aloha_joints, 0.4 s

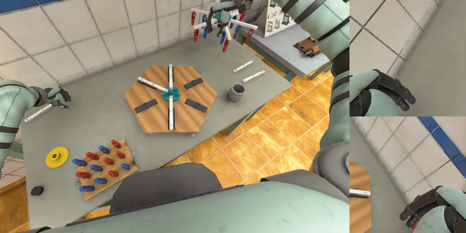R joints 68 65 -42 87 109 -81 22, 585 -258 291, 0 0 -100, 82 58 0, 25, tips 12 21 104, 18 59 106, 3 59 105. L joints 21 48 -8 102 64 -85 45, 514 361 91, 0 -1 -100, -100 1 0, 26, tips 13 -20 105, 18 -59 106, 3 -59 106. Torso joints 278. Base. Camera 107 -13 587, 46 -11 -88, -19 -98 2
[0.359, 0.839, -0.136, 1.780, 1.113, -1.480, 0.791, 0.32, 0.013, -0.020, 0.105, 0.018, -0.059, 0.106, 0.003, -0.059, 0.106, 1.196, 1.139, -0.741, 1.518, 1.903, -1.418, 0.386, 0.32, 0.012, 0.021, 0.104, 0.018, 0.059, 0.106, 0.003, 0.059, 0.105, 0.278, 0.000, 0.000, 0.000]

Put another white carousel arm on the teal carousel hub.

[0.387, 0.826, -0.090, 1.576, 0.958, -1.432, 0.914, 0.32, 0.013, -0.020, 0.105, 0.018, -0.059, 0.105, 0.003, -0.059, 0.106, 1.195, 1.138, -0.742, 1.518, 1.902, -1.418, 0.385, 0.31, 0.012, 0.020, 0.104, 0.018, 0.059, 0.106, 0.003, 0.059, 0.105, 0.278, 0.000, 0.000, 0.000]
